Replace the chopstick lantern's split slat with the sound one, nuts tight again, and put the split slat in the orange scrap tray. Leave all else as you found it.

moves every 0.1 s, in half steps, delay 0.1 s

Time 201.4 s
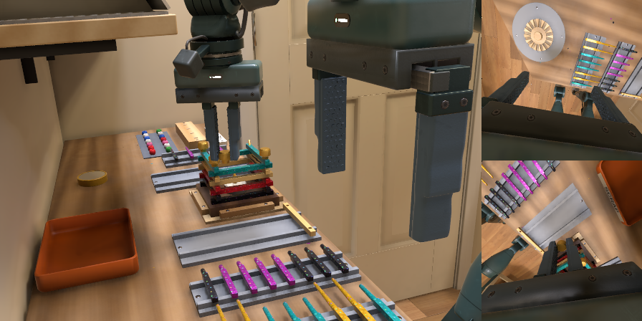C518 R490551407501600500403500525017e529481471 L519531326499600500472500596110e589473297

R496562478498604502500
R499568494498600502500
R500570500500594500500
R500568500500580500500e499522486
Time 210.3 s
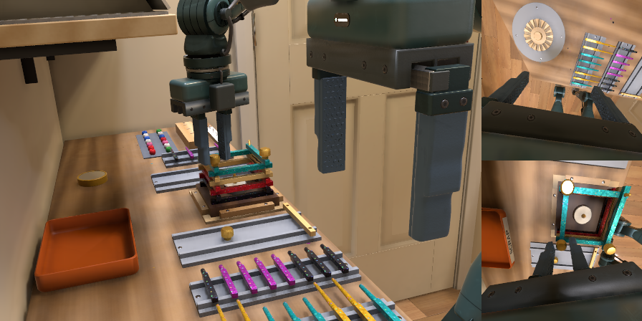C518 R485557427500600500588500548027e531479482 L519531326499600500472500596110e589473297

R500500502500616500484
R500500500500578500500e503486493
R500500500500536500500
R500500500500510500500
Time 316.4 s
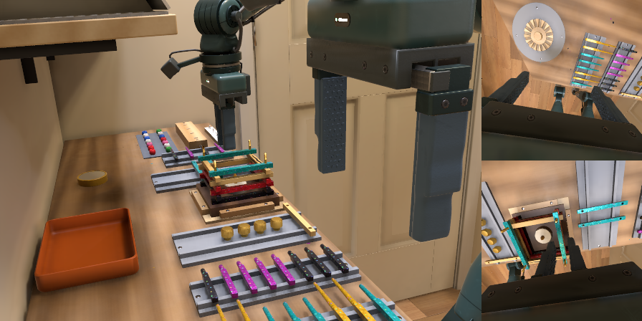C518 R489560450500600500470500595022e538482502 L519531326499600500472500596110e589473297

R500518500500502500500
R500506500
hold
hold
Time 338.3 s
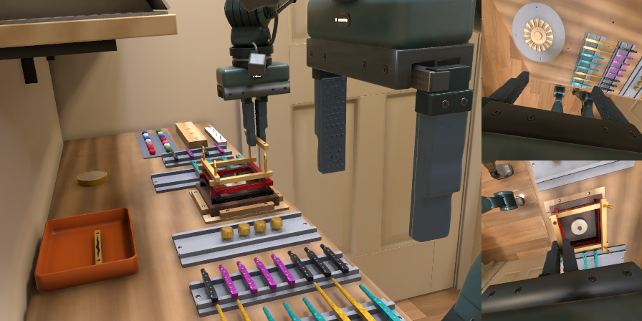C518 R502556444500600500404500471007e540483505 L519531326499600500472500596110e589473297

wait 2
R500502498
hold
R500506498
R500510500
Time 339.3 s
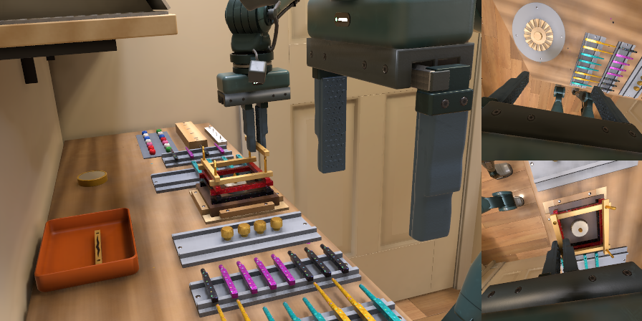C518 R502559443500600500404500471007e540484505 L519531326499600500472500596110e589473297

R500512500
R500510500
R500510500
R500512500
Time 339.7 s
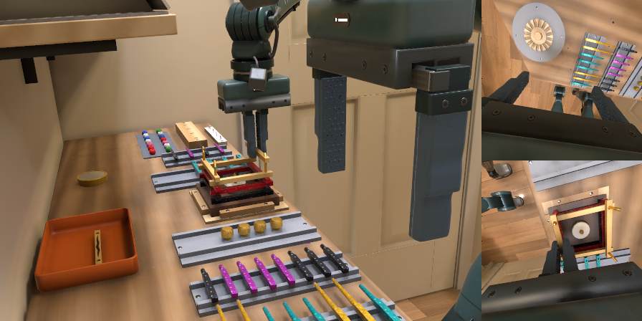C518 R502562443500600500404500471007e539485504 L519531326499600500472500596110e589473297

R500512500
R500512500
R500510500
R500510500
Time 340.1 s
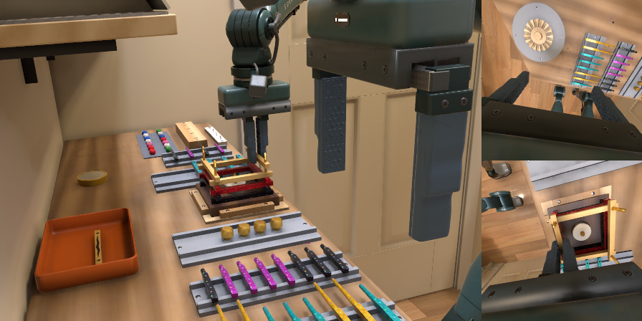C518 R502564444500600500404500471007e539486504 L519531326499600500472500596110e589473297

R500512500
R500512500
hold
hold
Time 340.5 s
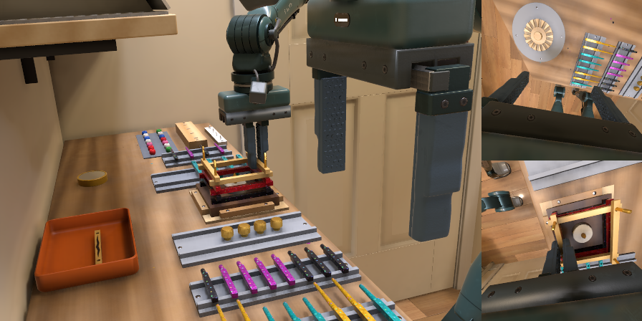C518 R502566444500600500404500471007e539487504 L519531326499600500472500596110e589473297

hold
R500502500500498500515
hold
R500500500500500500500
hold
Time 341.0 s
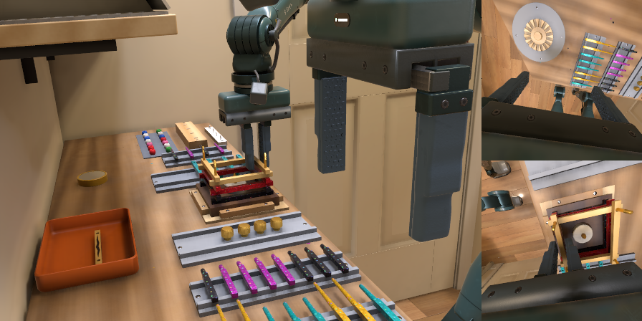C518 R502567444500600500404500471020e539487504 L519531326499600500472500596110e589473297

R500488500
R500468500
R498444509
R495428525
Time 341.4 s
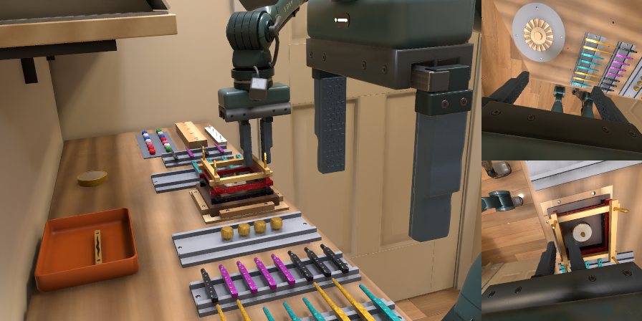C518 R502564444500600500404500471022e539486504 L519531326499600500472500596110e589473297

R490440555e530478537
R486468586
R482492607
R482500614
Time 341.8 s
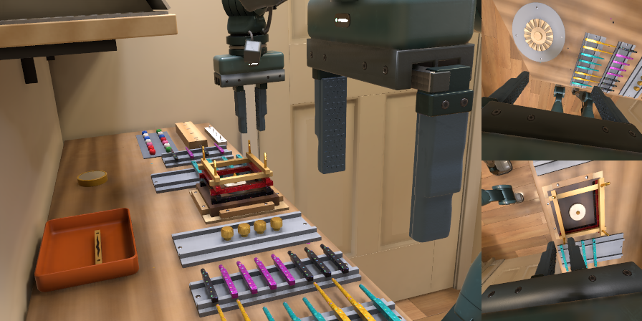C518 R500552454500600500404500471022e545483512 L519531326499600500472500596110e589473297

R483516599
R486546576
R492570551
R498576521e495512497
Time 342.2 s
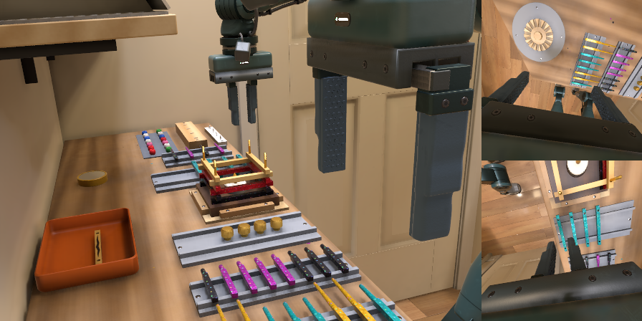C518 R497556475500600499404500471022e553487522 L519531326499600500472500596110e589473297

R501568504e488510490
R500552498
R500532500
hold
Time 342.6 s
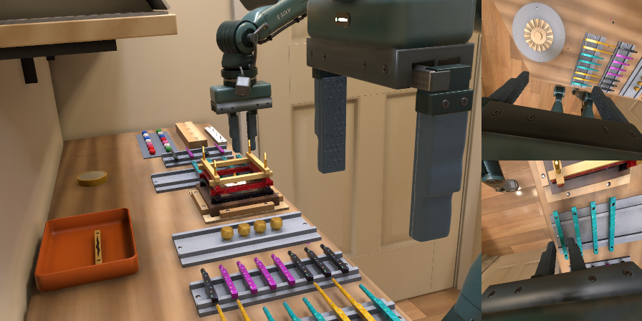C518 R497570478501600500404500471022e552490521 L519531326499600500472500596110e589473297

hold
hold
hold
R500512500
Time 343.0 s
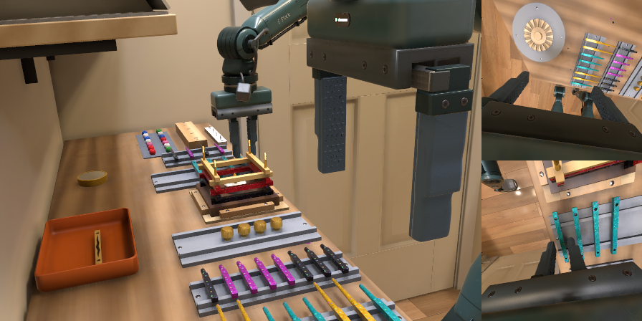C518 R497572478500600500404500471022e552491520 L519531326499600500472500596110e589473297

R500526498
R500530498
R500526500
hold
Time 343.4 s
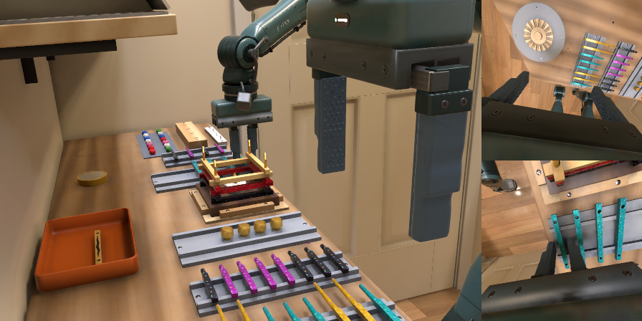C518 R497577477500600500404500471022e551492519 L519531326499600500472500596110e589473297

R500506502500500500478
R500500500
hold
hold
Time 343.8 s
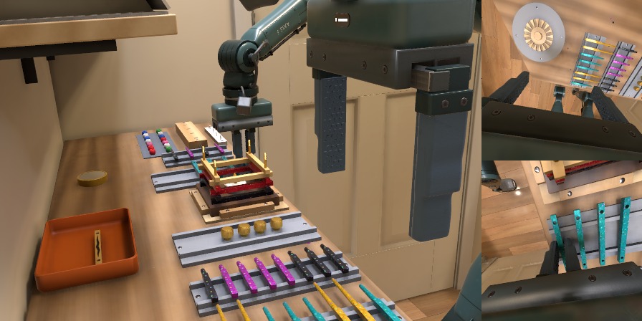C518 R497578478500600500404500471008e551493519 L519531326499600500472500596110e589473297

hold
hold
R500496500
R500480500
R500456500500504500500
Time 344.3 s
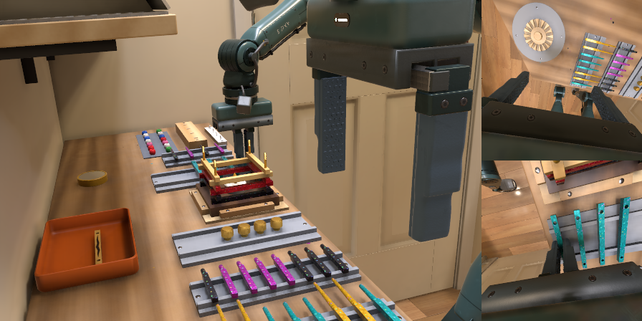C518 R497577478500600500404500471007e551493519 L519531326499600500472500596110e589473297

R500428500500524500500
R500408498500546500500
R499402484500564500500
R499410465502576500500e491466487
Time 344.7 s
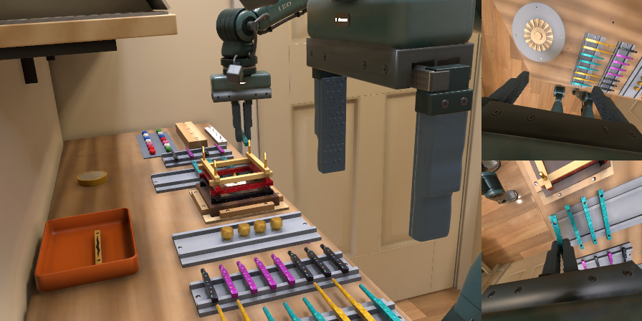C518 R497561477500600499400500494007e554489522 L519531326499600500472500596110e589473297

R497444433502580500500e471464467
R498476405500580500500
R496496389500580500500
R496500387500582500500
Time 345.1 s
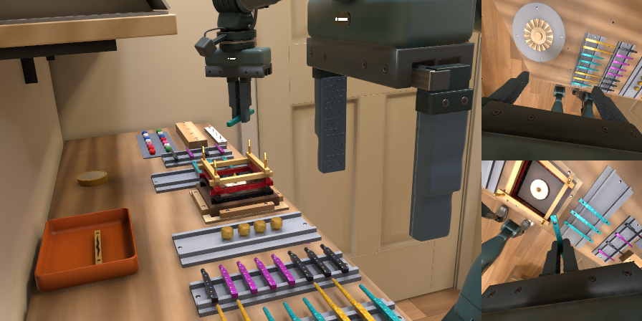C518 R496551462500600500412500548007e549483516 L519531326499600500472500596110e589473297

R496502389498582500500
R497502393498578500500
R498508407498568500500
R499516425500556500500e471494436
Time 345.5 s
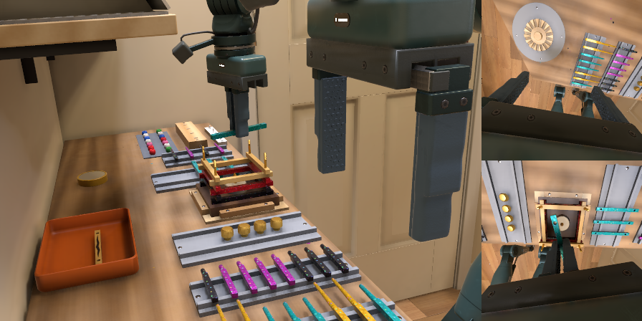C518 R495551439500600500452500588007e538481500 L519531326499600500472500596110e589473297

R499524453500534500500
R500526480
R499518496
hold
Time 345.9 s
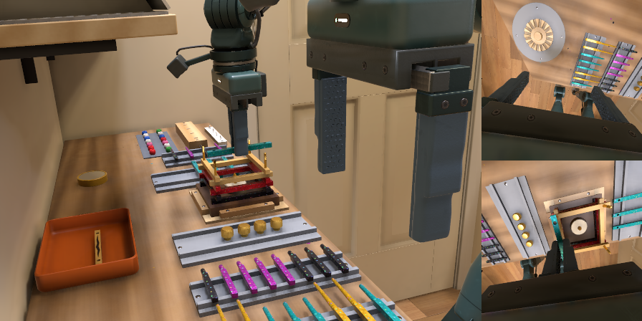C518 R495556430501600500471500596007e533481491 L519531326499600500472500596110e589473297

R500500500
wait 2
R500500502
R500502502
R500506502
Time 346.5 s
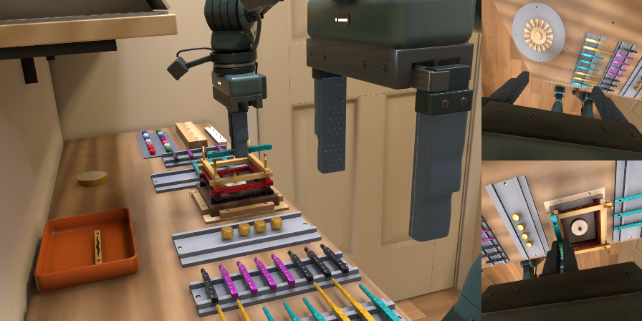C518 R495556430500600500471500596007e533481491 L519531326499600500472500596110e589473297

R500510502
R500512500
R500512500
R500510500
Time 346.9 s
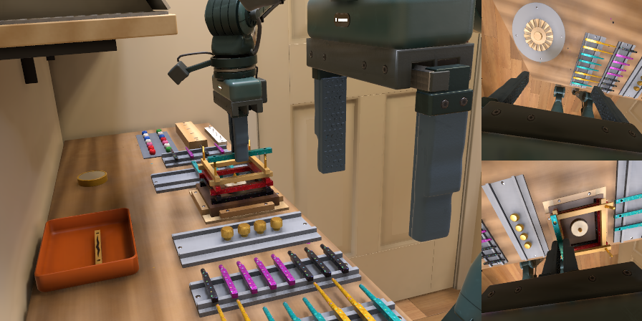C518 R495558431501600500471500596007e533482491 L519531326499600500472500596110e589473297

R500510500
R500510500
R500510500
R500510500
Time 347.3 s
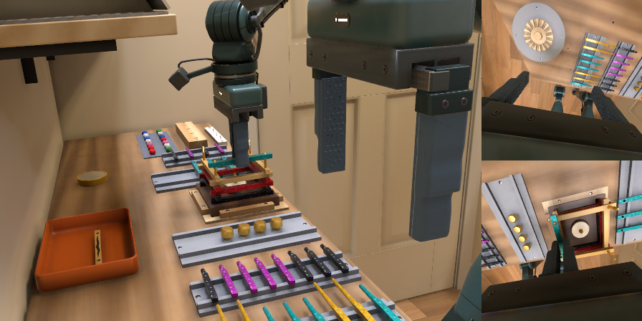C518 R495561431500600500471500596007e533483491 L519531326499600500472500596110e589473297

R500512500
R500512500
R500510500
R500510500
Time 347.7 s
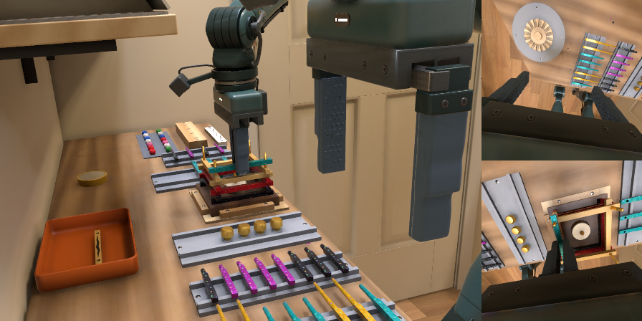C518 R495563431500600500471500596007e533484490 L519531326499600500472500596110e589473297

R500510500
hold
hold
R500504500500500500500
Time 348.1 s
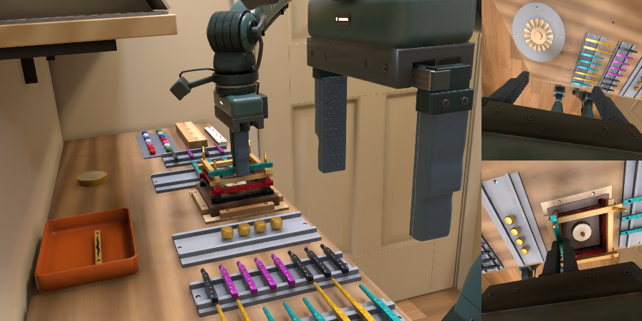C518 R495564431500600500471500596007e533485490 L519531326499600500472500596110e589473297

hold
hold
R500500500
hold
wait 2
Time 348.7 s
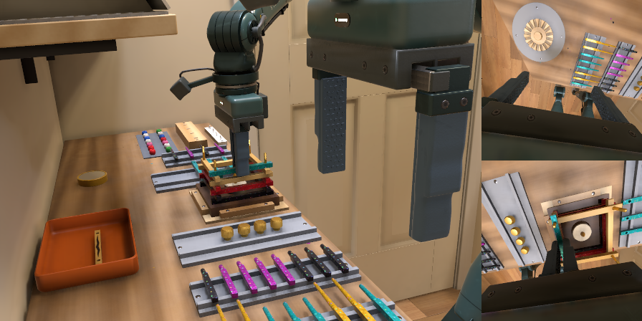C518 R495564431500600500471500596007e533485490 L519531326499600500472500596110e589473297

R500500500500500500515
hold
hold
hold
R500496500
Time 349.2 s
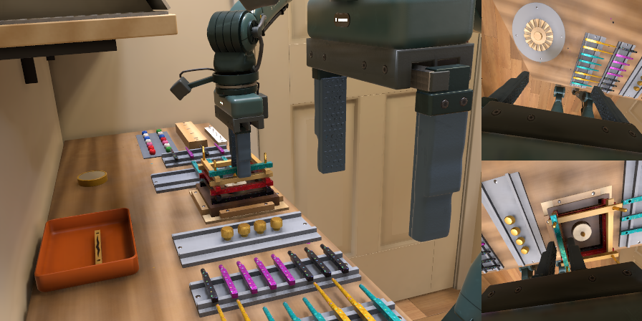C518 R495564431500600500471500596022e533485490 L519531326499600500472500596110e589473297

R500480500
R499460506500494500500
R497444525500468500500
R494444550500444500500
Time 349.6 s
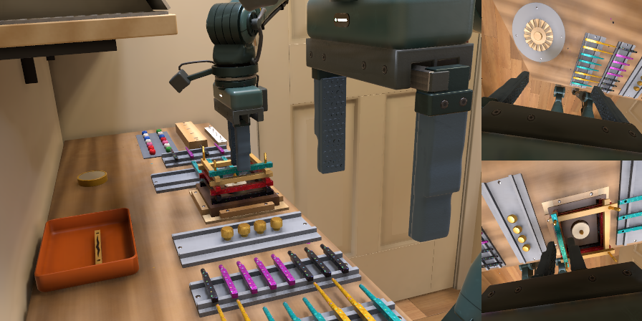C518 R495560431500600500470500595022e533483491 L519531326499600500472500596110e589473297

R489464578500430500500
R485488601500424500500
R484500607502422498500
R485500609502420498500
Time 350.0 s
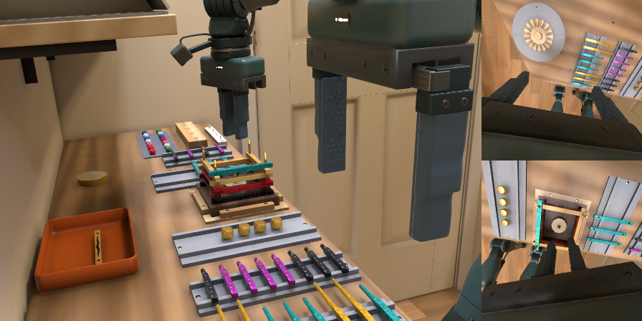C518 R493552446499600499430500571022e539482503 L519531326499600500472500596110e589473297

R484500607500422500500e537508552
R486508603500422500500
R487536580500422500500
R492566554500424500500
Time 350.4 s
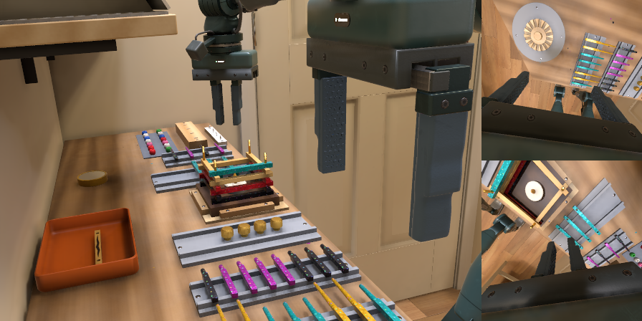C518 R490553468500600500403500523022e547485515 L519531326499600500472500596110e589473297

R497578527502434500500
R500572508502448500500
R500554498500472500500
R500536498
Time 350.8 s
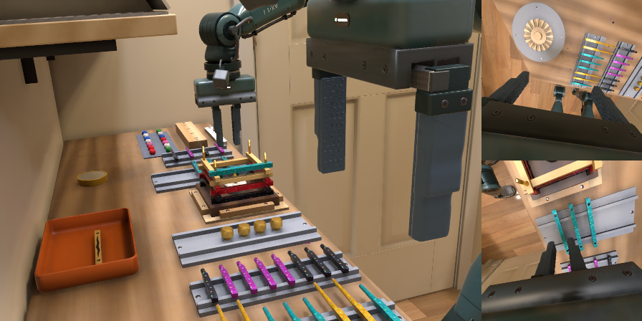C518 R489567476500600500403500475022e548491516 L519531326499600500472500596110e589473297

R500518500
R500506500500500502500
hold
hold
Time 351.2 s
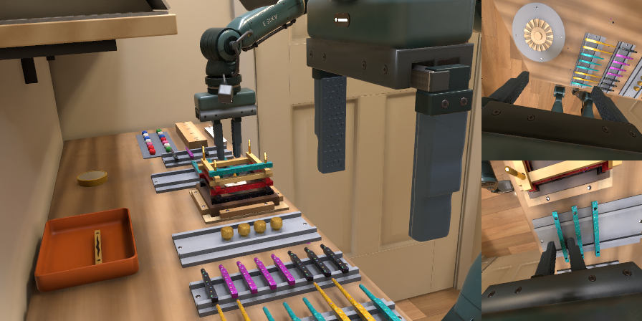C518 R489572476500600500404500471022e547492515 L519531326499600500472500596110e589473297

R500512500
R500526498
R500530498
R498524500e495502493
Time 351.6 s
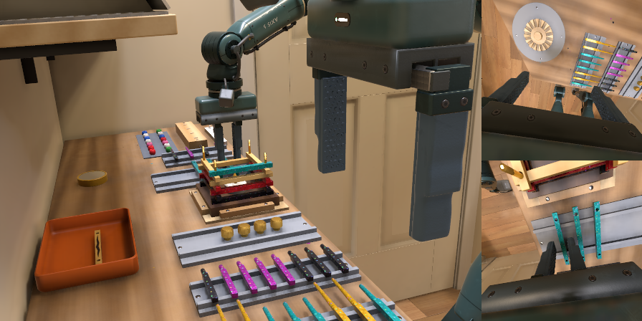C518 R489575476500600500404500471022e546493515 L519531326499600500472500596110e589473297

R500514502
R500504500500498500478
hold
hold
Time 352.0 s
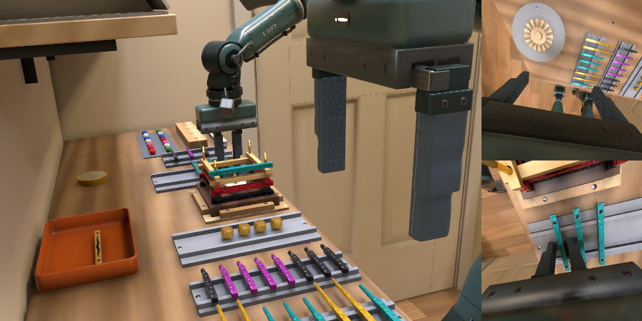C518 R489578476500600500404500471018e546494514 L519531326499600500472500596110e589473297

hold
hold
hold
R500498500
R500480500
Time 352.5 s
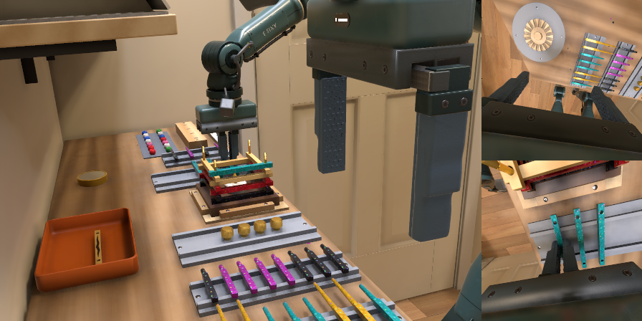C518 R489578476500600500404500471007e546494514 L519531326499600500472500596110e589473297

R500460500500504500500
R500442500500524500500
R500432500500546500500
R500430500500562500500
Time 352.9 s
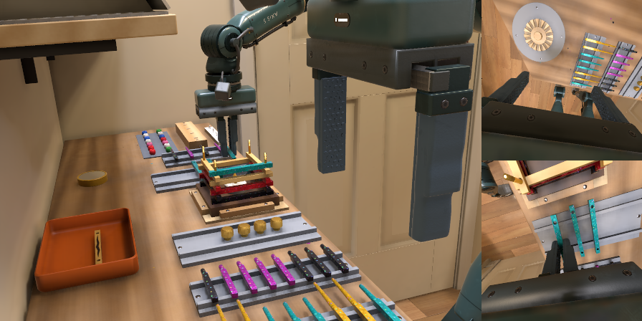C518 R489569476500600500402500482007e547491516 L519531326499600500472500596110e589473297

R500432498500570500500
R500436488500576500500e502474498
R499446474500576500500e494474489
R501464453500576500500e486478480
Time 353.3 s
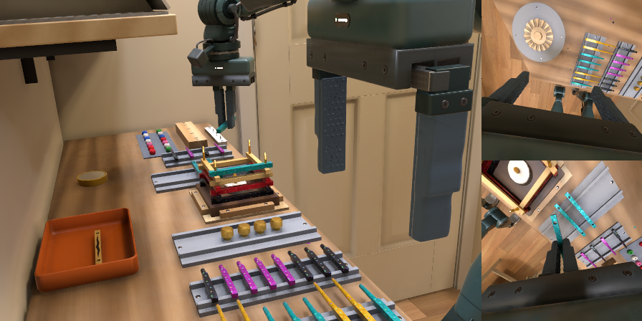C518 R489555474500600500406500533007e549487517 L519531326499600500472500596110e589473297

R500482439500578500500
R501496433500578500500
R501502433500576500500
R501508435498572500500
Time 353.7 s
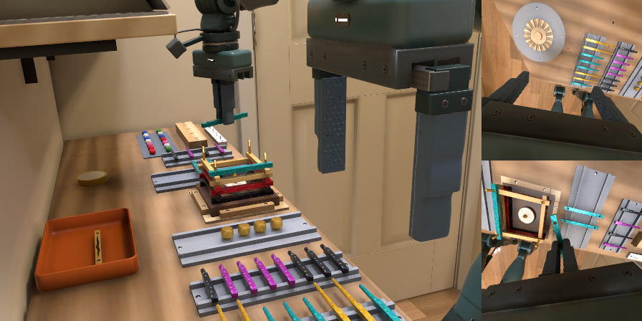C518 R489551461500600500437500578007e544483511 L519531326499600500472500596110e589473297

R501514441498566500500
R501524461500542500500
R501526484
R499518496
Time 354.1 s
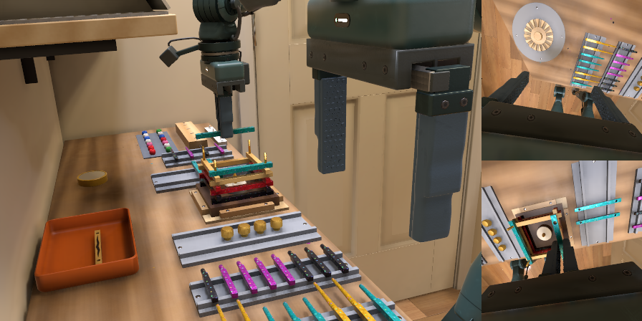C518 R489555451500600500471500596007e539483504 L519531326499600500472500596110e589473297

hold
hold
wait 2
R502502502
R502504502
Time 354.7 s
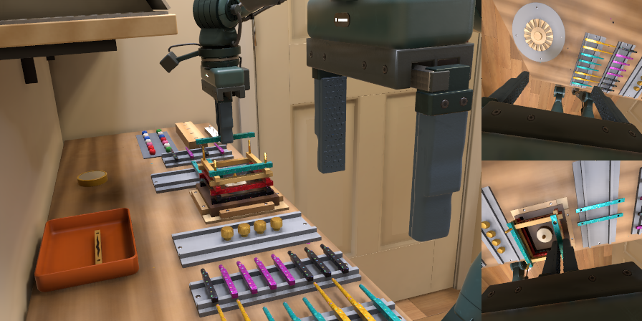C518 R489556451500600500471500596007e539484503 L519531326499600500472500596110e589473297

R500508500e500496498
R500510500
R500510500
R500512500
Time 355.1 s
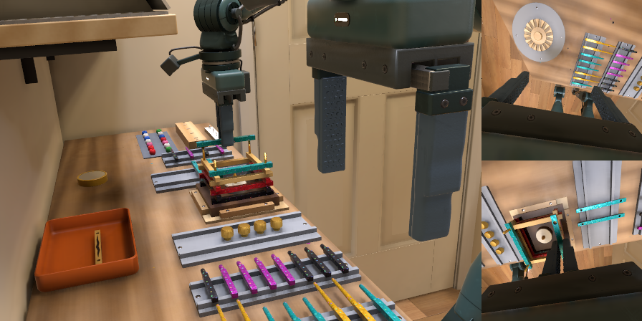C518 R489558451500600500471500596007e539484503 L519531326499600500472500596110e589473297

R500512500
R500510500
R500510500
R500510500
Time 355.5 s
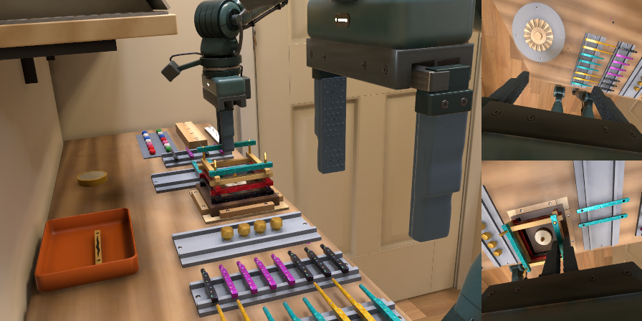C518 R489560451500600500471500596007e538485503 L519531326499600500472500596110e589473297

R500510500
R500510500
R500510500
R500510500
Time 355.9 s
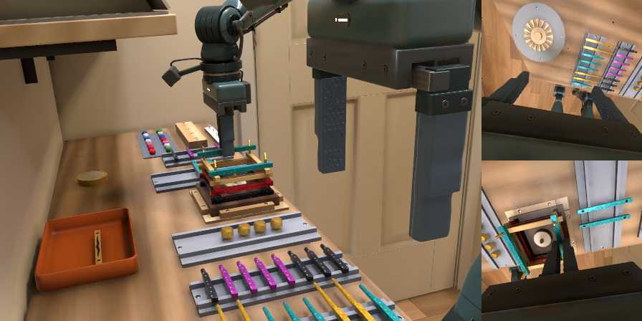C518 R489563451500600500471500596007e538486503 L519531326499600500472500596110e589473297

R500510500
R500508500
R500504500
hold
hold
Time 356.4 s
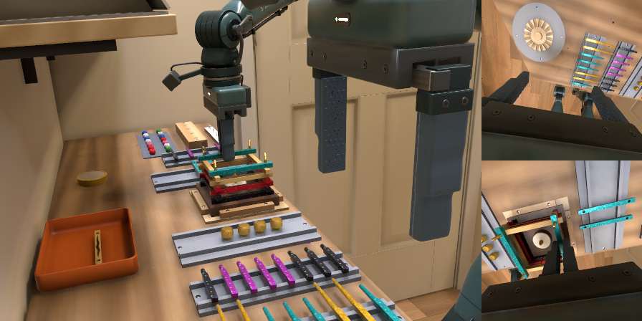C518 R489564451500600500471500596007e538486502 L519531326499600500472500596110e589473297

R500504500500500500515
hold
hold
hold
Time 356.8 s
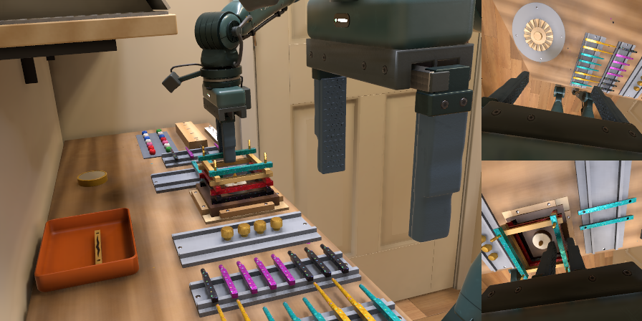C518 R489565451500600500471500596022e538487502 L519531326499600500472500596110e589473297

R500486500
R500464500500498500500
R494446513500472500500
R487442537500432500500
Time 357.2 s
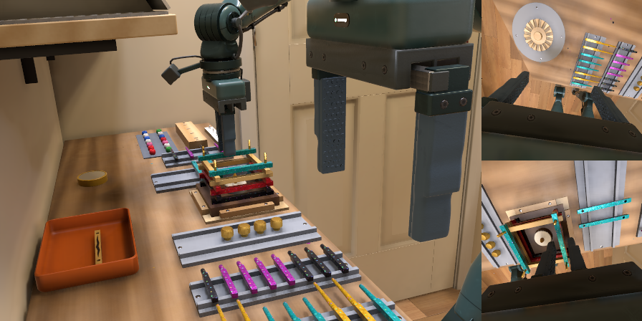C518 R489560451500600500469500595022e538485503 L519531326499600500472500596110e589473297

R477454562500402500500
R471478579500394500500e520498529
R470506583500392500500
R475536572500390500500
